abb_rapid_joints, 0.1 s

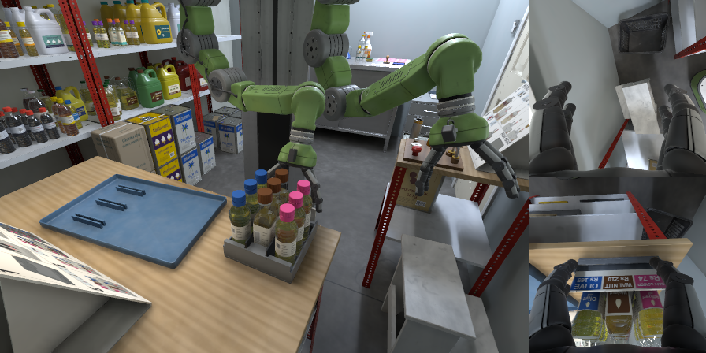R joints -59 -13 55 56 14 -110 18, 383 131 63, 37 -9 -93, 26 97 1, 104, tips 19 -66 149, 18 55 151, -18 83 140, -18 -82 141. L joints 40 -11 35 101 137 125 155, 421 485 173, 33 27 -91, -45 -80 -40, 126, tips 18 74 147, 18 -74 147, -18 -74 147, -18 74 147. Torso joints 812. Base. Camera 942 193 472, -83 -19 -52, -22 98 -1
T_ROB_R: MoveAbsJ [-59.2,-13.0,54.6,56.0,14.4,-110.5,18.4], vmax, fine, tool0;
T_ROB_R: g_MoveTo 104.5;
T_ROB_R: Set_thumb [18.7,-65.6,148.7];
T_ROB_R: Set_index [18.4,54.8,151.3];
T_ROB_R: Set_middle [-18.4,83.2,140.4];
T_ROB_R: Set_ring [-18.4,-81.9,141.3];
T_ROB_L: MoveAbsJ [40.2,-11.4,35.4,101.4,136.5,124.9,155.0], vmax, fine, tool0;
T_ROB_L: g_MoveTo 126.1;
T_ROB_L: Set_thumb [18.4,74.0,146.6];
T_ROB_L: Set_index [18.4,-74.1,146.5];
T_ROB_L: Set_middle [-18.4,-74.1,146.5];
T_ROB_L: Set_ring [-18.4,74.1,146.6];
Set_torso [811.6];
Set_base [0.0,0.0,0.0];

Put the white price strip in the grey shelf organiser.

T_ROB_R: MoveAbsJ [-59.1,-12.7,53.7,55.7,13.8,-109.2,18.0], vmax, fine, tool0;
T_ROB_R: Set_index [18.4,54.8,151.4];
T_ROB_R: Set_middle [-18.4,71.2,145.5];
T_ROB_R: Set_ring [-18.4,-70.0,146.2];
Set_base [0.1,0.0,0.0];
